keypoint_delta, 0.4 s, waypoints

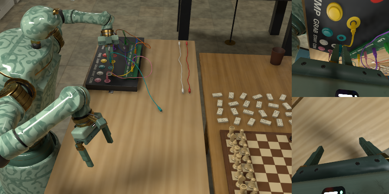R -146 847 817, 31 94 -15, -45 1 -89, 110. L -188 991 1657, 10 86 -50, 98 0 20, 10. Base. Camera 1840, 0 60 80, 100 -1 0

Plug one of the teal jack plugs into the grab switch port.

R501500500497501501499500500 L500506500490500498510500502 B500501500
